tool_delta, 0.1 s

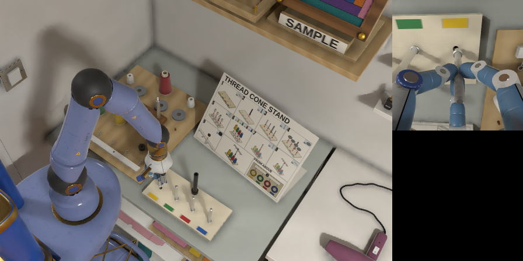R -72 1337 782, 0 100 2, -39 -2 92, 4, tips 0 -9 146, 9 5 146, -9 5 146. Base. Camera 1439, 3 80 59, 100 -4 0

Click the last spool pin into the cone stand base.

R499498504500500500496t500512493i482492488m518490488 B500500500
